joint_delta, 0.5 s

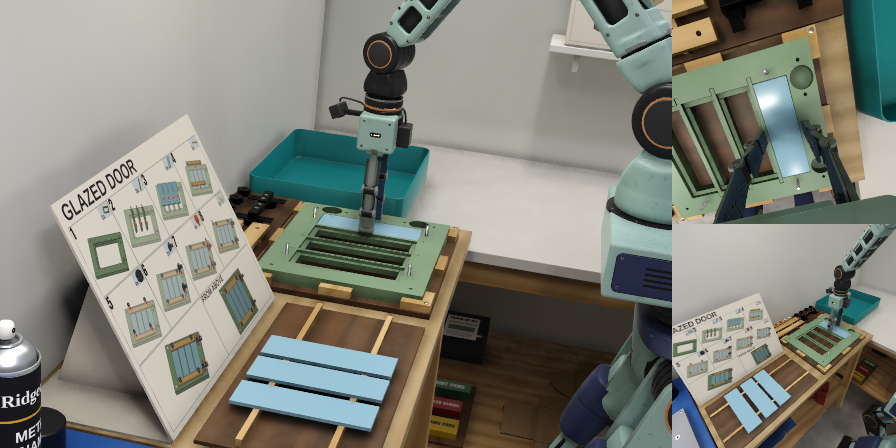R joints 19 36 1 108 -1 35 -18, 477 -150 892, 0 0 -100, 0 -100 0, 61. Torso joints 393. Base. Camera 198 1592 1534, 18 -92 -35, -97 -22 9

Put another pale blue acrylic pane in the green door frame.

R412442502546500511590495
